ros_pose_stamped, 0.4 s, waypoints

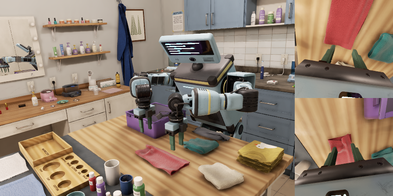R 581 3 124, -1 0 -100, -100 2 1, 43. L 589 233 109, 1 0 -100, -99 -12 -1, 54. Base. Camera 1298 904 619, -61 -74 -27, -76 65 -7
right_pose: {position: {x: 0.5811, y: 0.0029, z: 0.1240}, orientation: {x: 0.701, y: -0.714, z: -0.003, w: 0.004}}
right_gripper: {position: 0.0433}
left_pose: {position: {x: 0.5888, y: 0.2328, z: 0.1085}, orientation: {x: -0.748, y: 0.664, z: -0.004, w: 0.003}}
left_gripper: {position: 0.0540}
base: {forward: 0.0000, left: 0.0000, turn_left: 0.000}

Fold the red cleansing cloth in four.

right_pose: {position: {x: 0.5733, y: -0.0360, z: 0.1540}, orientation: {x: 0.700, y: -0.714, z: -0.003, w: 0.005}}
left_pose: {position: {x: 0.5902, y: 0.2076, z: 0.0973}, orientation: {x: -0.853, y: 0.521, z: -0.006, w: 0.000}}
left_gripper: {position: 0.0599}
base: {forward: 0.0000, left: 0.0001, turn_left: 0.000}
